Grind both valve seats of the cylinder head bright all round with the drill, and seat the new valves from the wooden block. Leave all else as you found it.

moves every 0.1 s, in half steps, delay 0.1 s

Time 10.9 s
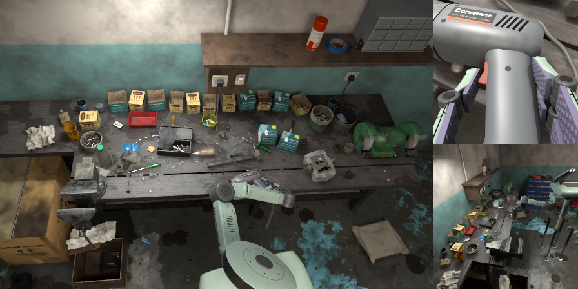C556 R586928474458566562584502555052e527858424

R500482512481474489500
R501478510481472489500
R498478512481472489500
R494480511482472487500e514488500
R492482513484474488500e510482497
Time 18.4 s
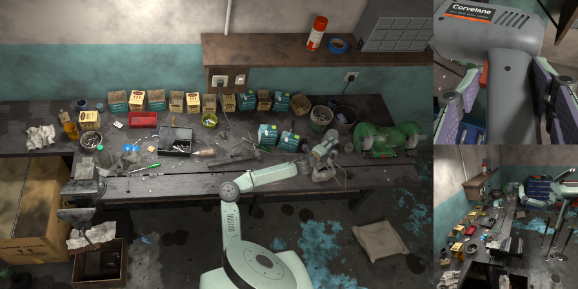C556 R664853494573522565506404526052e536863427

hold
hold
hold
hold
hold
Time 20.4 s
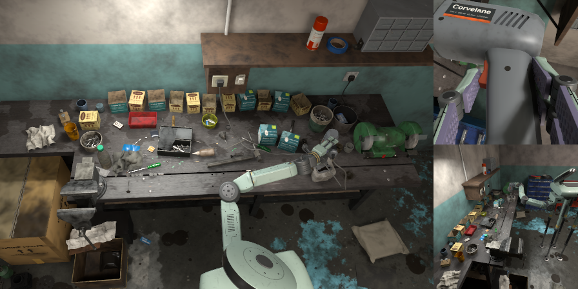C556 R664853494573522565506404526052e536863427

hold
hold
hold
hold
hold
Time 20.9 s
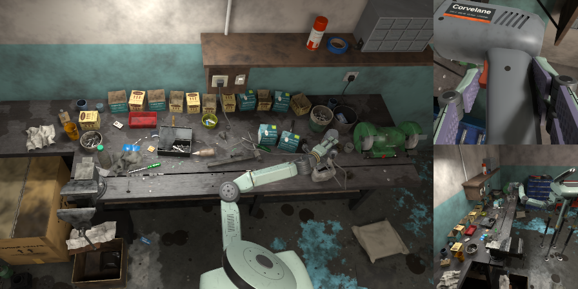C556 R664853494573522565506404526052e536863427

hold
hold
hold
hold
hold
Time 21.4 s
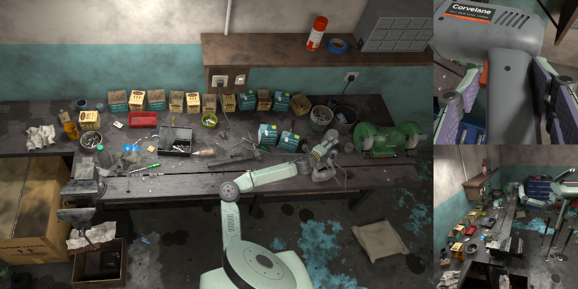C556 R664853494573522565506404526052e536863427

hold
hold
hold
hold
hold
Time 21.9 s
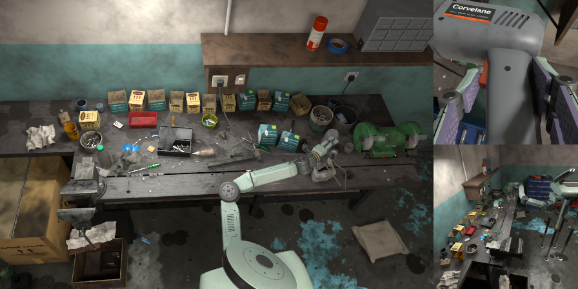C556 R664853494573522565506404526052e536863427

hold
hold
hold
hold
hold
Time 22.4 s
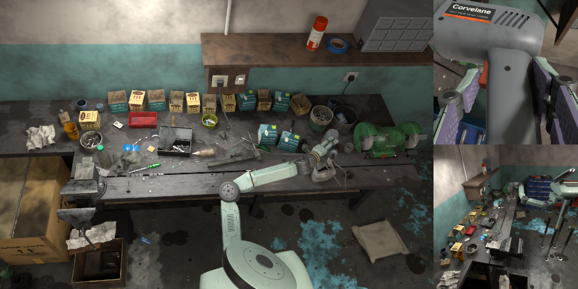C556 R664853494573522565506404526052e536863427

hold
hold
hold
hold
hold
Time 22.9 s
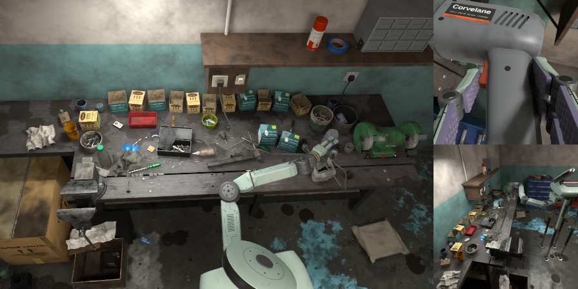C556 R664853494573522565506404526052e536863427

hold
hold
hold
hold
hold
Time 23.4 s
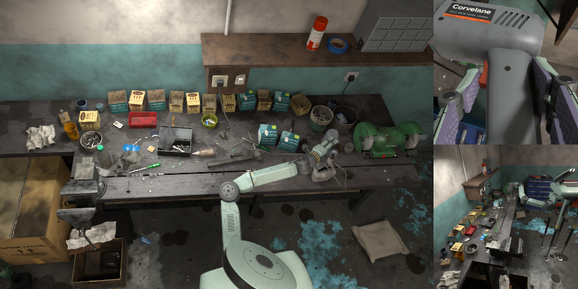C556 R664853494573522565506404526052e536863427

hold
hold
hold
hold
hold
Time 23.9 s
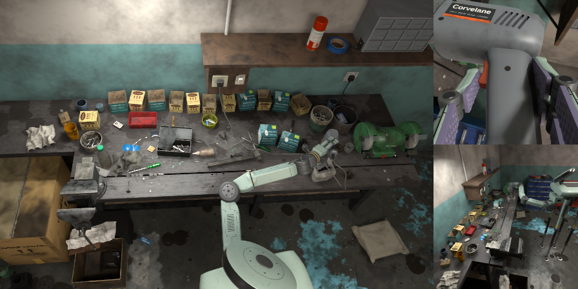C556 R664853494573522565506404526052e536863427

hold
hold
hold
hold
hold
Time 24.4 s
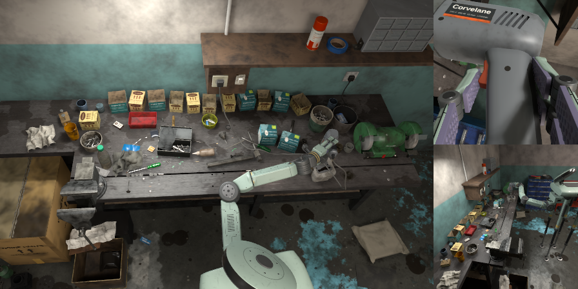C556 R664853494573522565506404526052e536863427

hold
hold
hold
hold
hold
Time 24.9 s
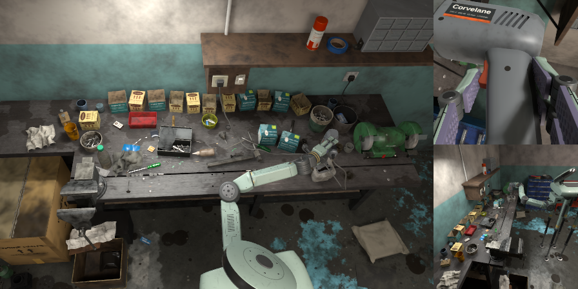C556 R664853494573522565506404526052e536863427

hold
hold
hold
hold
hold
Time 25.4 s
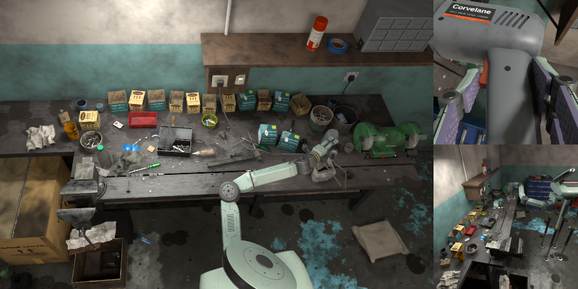C556 R664853494573522565506404526052e536863427

hold
hold
hold
hold
hold
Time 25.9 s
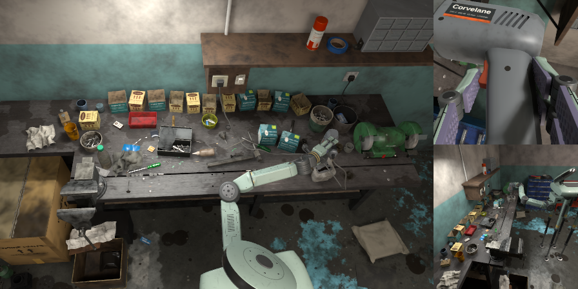C556 R664853494573522565506404526052e536863427

hold
hold
hold
hold
hold
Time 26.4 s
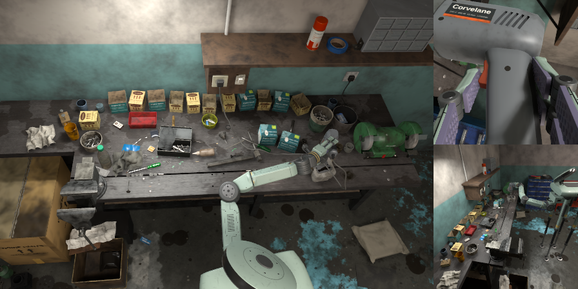C556 R664853494573522565506404526052e536863427

hold
hold
hold
hold
R498482498
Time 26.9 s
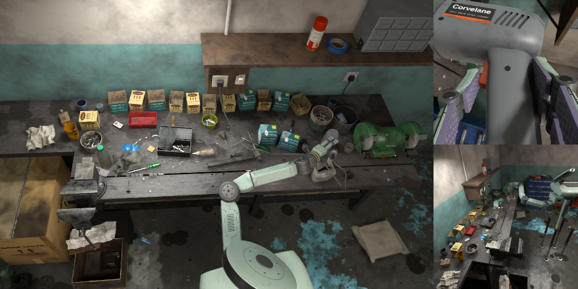C556 R664853494573522565506404526052e536863427

R498472498
R498456498
R498442498e505478495
R498428498507500495500e505470493
R498418498e507466491
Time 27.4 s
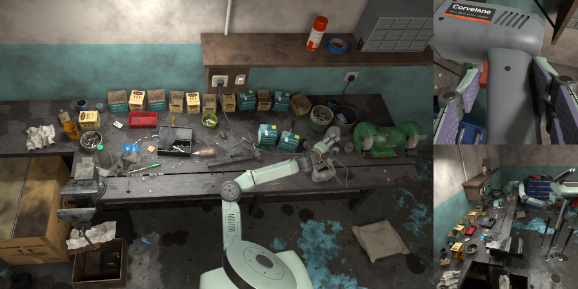C556 R664843494573522565506404526052e538857426

R498418498507500495500e509466491
R498420498e512466490
R498426498507500495500e511474492
R498434498e511480494
R498450500e507486495
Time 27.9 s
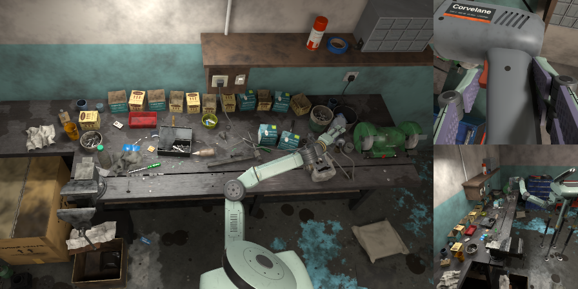C556 R664826494573521565505403525052e541849423

R500464498505500495500e503492496
R498480498e500502500
Re496502499
hold
hold
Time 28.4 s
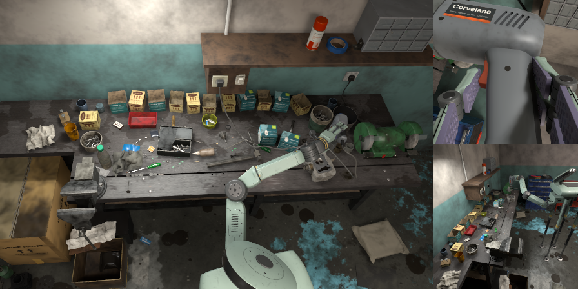C556 R664823494573520565504403525052e542847422

hold
hold
hold
R498488498
hold
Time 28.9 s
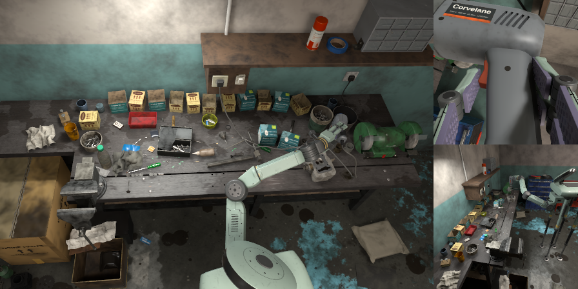C556 R664823494573520565504403525052e542847422

R499488496507500497500
hold
R498490498
hold
R498490498505500495500
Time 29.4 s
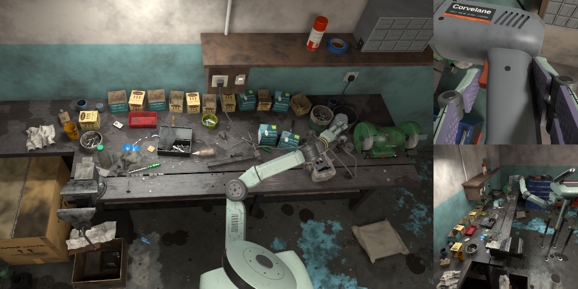C556 R664822494573520565504403524052e542847422

hold
hold
hold
hold
hold
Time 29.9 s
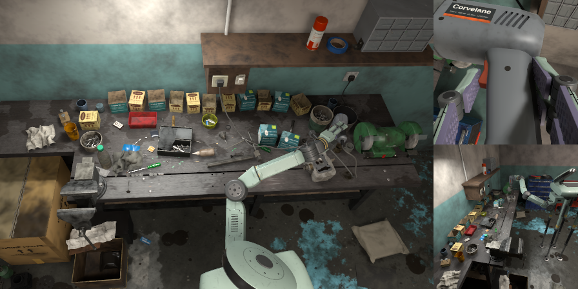C556 R664822494573519565503403524052e542847422

hold
hold
hold
hold
hold
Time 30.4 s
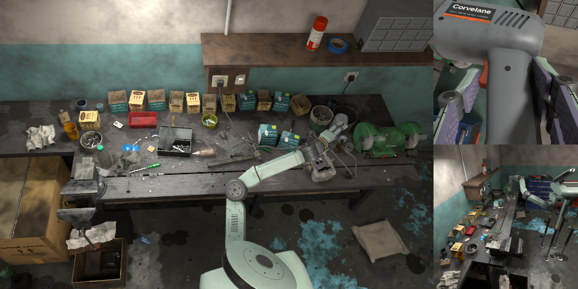C556 R664822494573519565503403524052e542847422

hold
hold
hold
hold
hold
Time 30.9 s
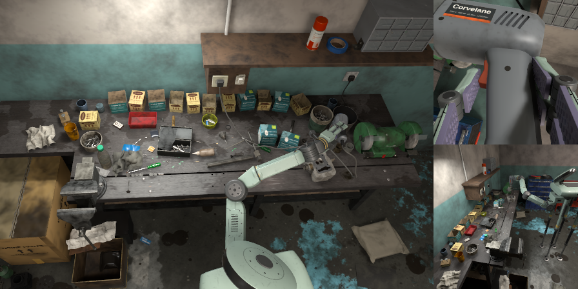C556 R664822494574519565503403524052e542847422

hold
hold
hold
hold
hold
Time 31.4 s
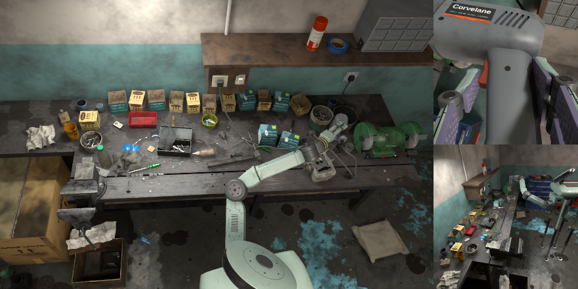C556 R664822494573519565503403524052e542847422

hold
hold
hold
hold
hold
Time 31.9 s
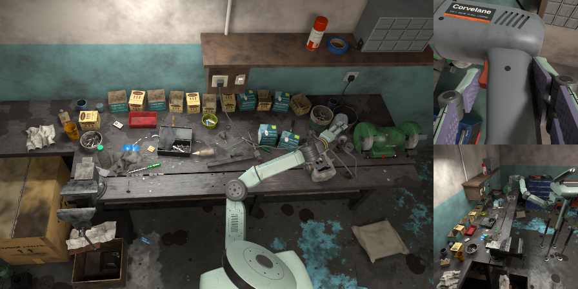C556 R664822494573519565503403524052e542847422

hold
hold
hold
hold
hold
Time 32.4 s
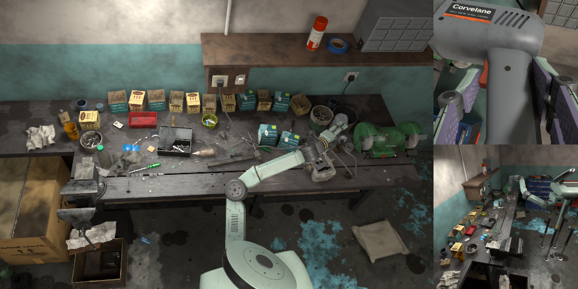C556 R664822494573519565503403524052e542847422

hold
hold
hold
hold
hold
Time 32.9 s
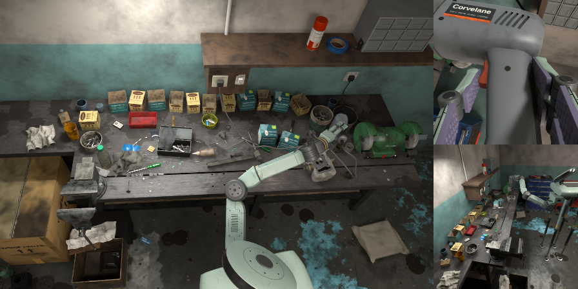C556 R664822494573519565503403524052e542847422

hold
hold
hold
hold
hold
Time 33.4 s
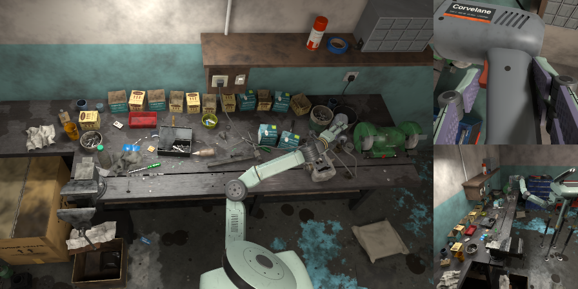C556 R664822494574519565503403524052e542847422

hold
hold
hold
hold
hold
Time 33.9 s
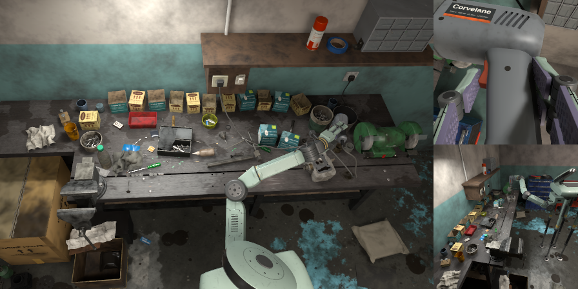C556 R664822494573519565503403524052e542847422

hold
hold
hold
hold
hold
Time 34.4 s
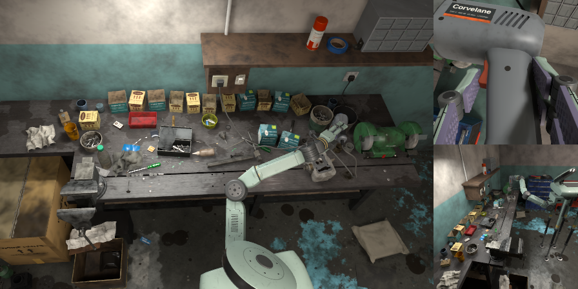C556 R664822494573519565503403524052e542847422

hold
hold
hold
hold
hold
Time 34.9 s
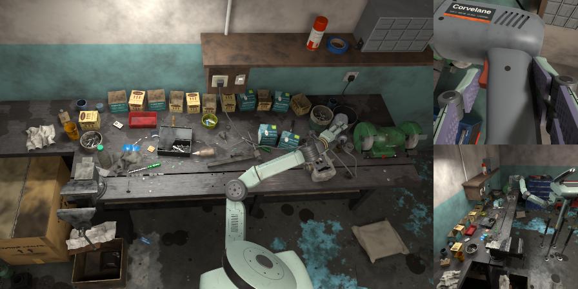C556 R664822494573519565503403524052e542847422

hold
hold
hold
hold
hold
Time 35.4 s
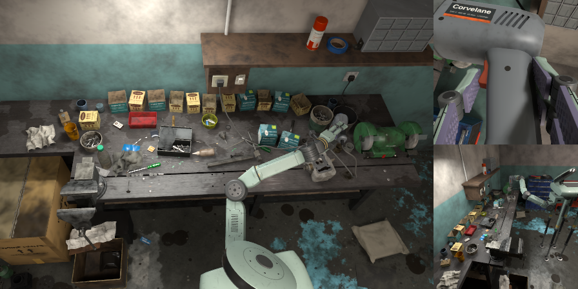C556 R664822494574519565503403524052e542847422

hold
hold
hold
hold
hold
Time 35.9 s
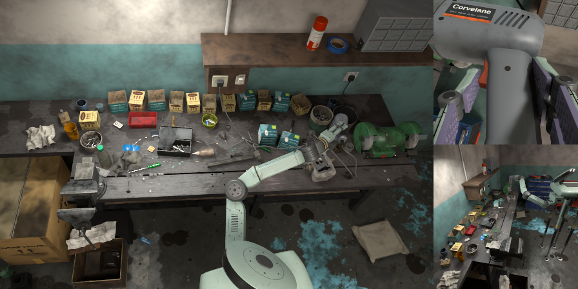C556 R664822494574519565503403524052e542847422

hold
hold
hold
hold
hold
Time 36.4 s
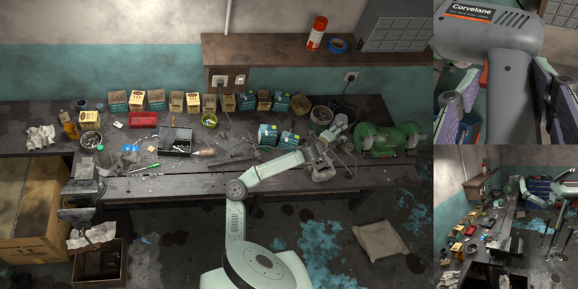C556 R664822494573519565503403524052e542847422

hold
hold
hold
hold
hold
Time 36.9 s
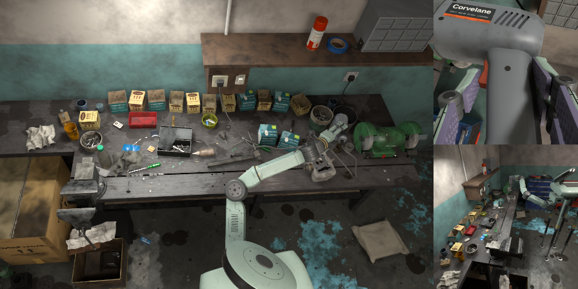C556 R664822494573519565503403524052e542847422

R488490496507498497500
R477490495e481512505
R457486492505496497500e469522508
R439484489505494497500e453518503
R421482489505492497500
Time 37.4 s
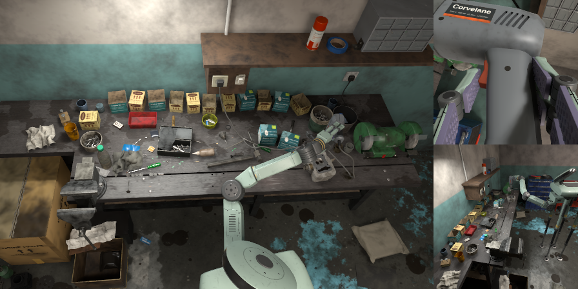C556 R656821492571519568503403524052e536850423

R413482487505492497500
R407482487505490497500
R407482487507490497500
R407482489507490497500
R409482489505492497500e427502473
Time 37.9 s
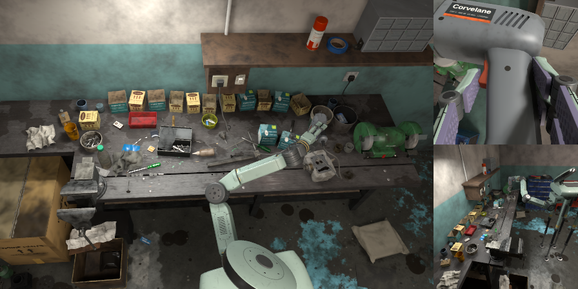C556 R636819489566518573501403524052e521850420

R415484488505492497500
R429484488505492497500
R449486491
R466488495504496499500
hold
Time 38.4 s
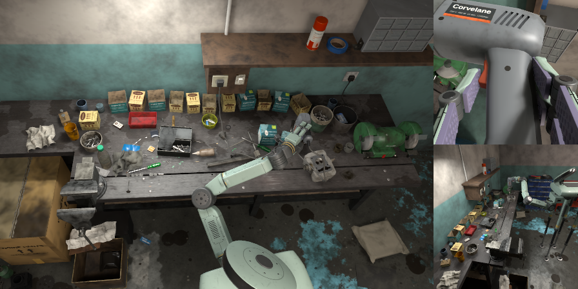C556 R618817487561519577499403524052e507850414

R492492499
hold
R498492498507500497500
hold
hold
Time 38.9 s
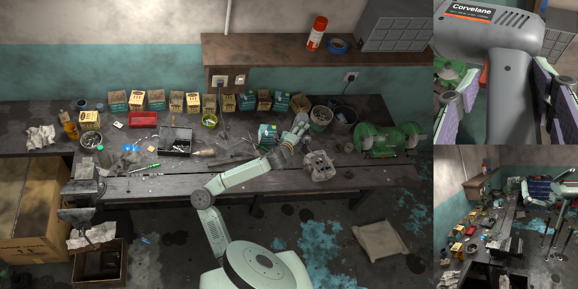C556 R617817487561518577499403524052e506850413

hold
hold
R498492498507500497500
hold
hold
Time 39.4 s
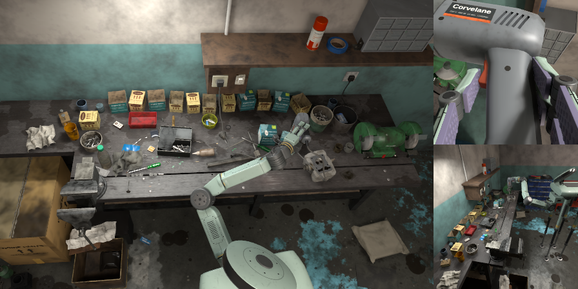C556 R617817487561518577498403523052e505851413

hold
hold
hold
hold
hold
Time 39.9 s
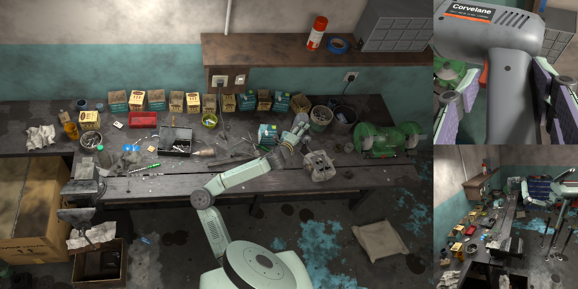C556 R617817487561518577498403524052e505851413

hold
hold
hold
hold
hold
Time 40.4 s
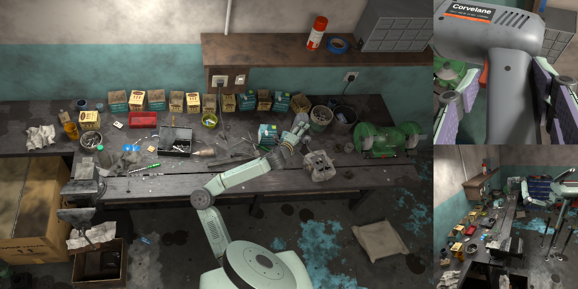C556 R617817487561518577498403524052e505851413

hold
hold
hold
hold
hold
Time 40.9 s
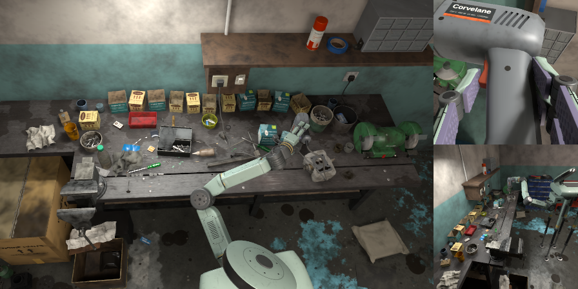C556 R617817487561518577498403524052e505851413

hold
hold
hold
hold
hold
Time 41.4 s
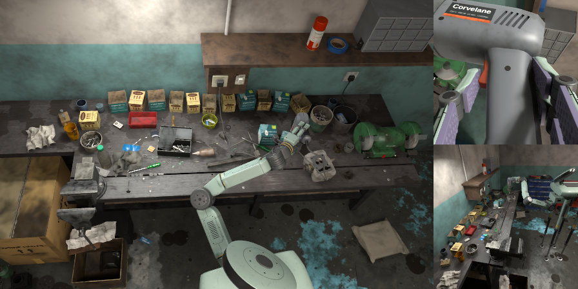C556 R617817487561518577498403524052e505851413

hold
hold
hold
hold
hold
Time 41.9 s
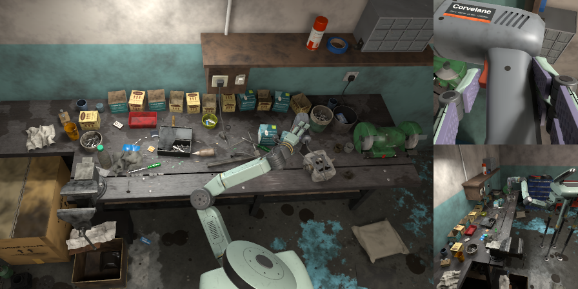C556 R617817487561518577498403524052e505851413

hold
hold
hold
hold
hold
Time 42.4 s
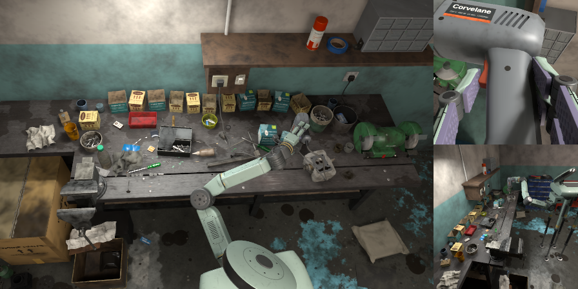C556 R617817487561518577498403524052e505851413

hold
hold
hold
hold
hold
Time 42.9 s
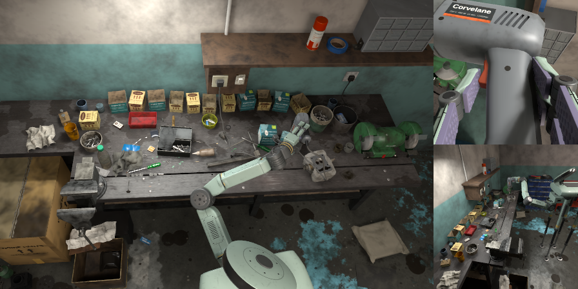C556 R617817487561518577498403524052e505851413

hold
hold
hold
hold
hold
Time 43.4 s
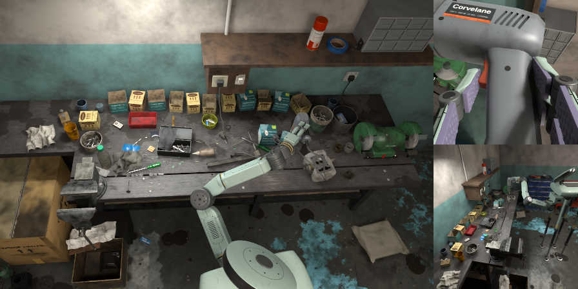C556 R617817487561518577498403524052e505851413

hold
hold
hold
hold
hold
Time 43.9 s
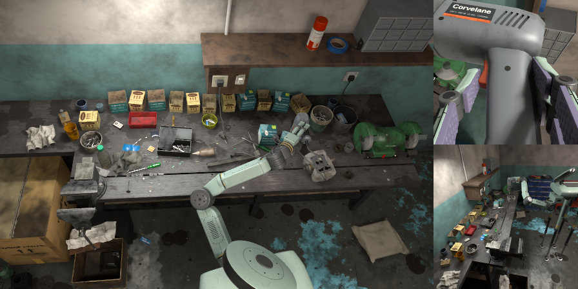C556 R617817487561518577498403524052e505851413

hold
hold
hold
hold
hold
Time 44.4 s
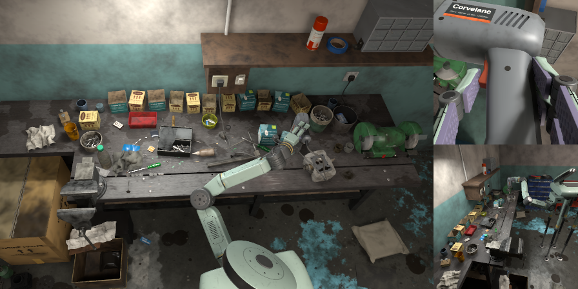C556 R617817487561518577498403524052e505851413

hold
hold
hold
hold
hold
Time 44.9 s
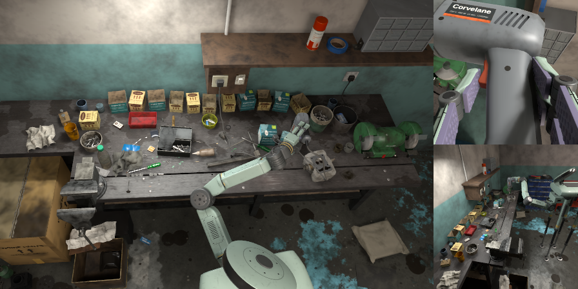C556 R617817487561518577498403524052e505851413

hold
hold
hold
hold
hold
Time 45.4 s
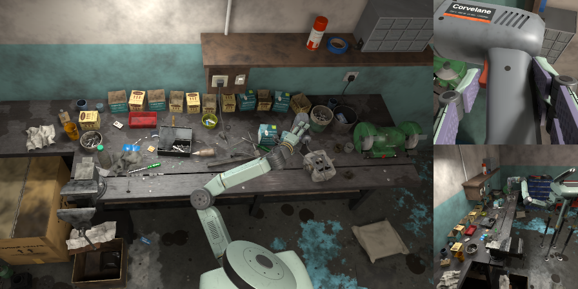C556 R617817487561518577498403524052e505851413

hold
hold
hold
hold
hold
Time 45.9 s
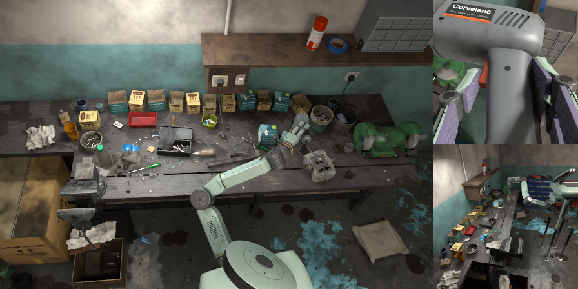C556 R617817487561518577498403524052e505851413

hold
hold
hold
hold
hold
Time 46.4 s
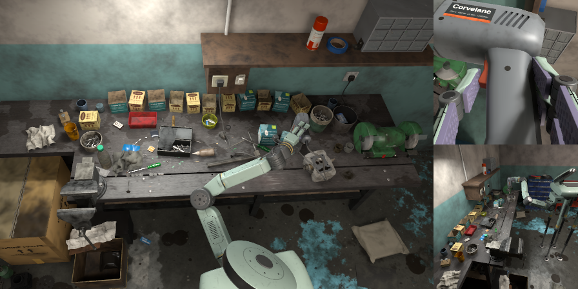C556 R617817487561518577498403524052e505851413

hold
hold
hold
hold
hold
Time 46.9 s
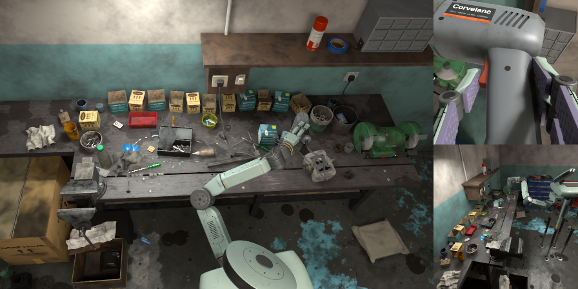C556 R617817487561518577498403524052e505851413

hold
hold
hold
hold
hold
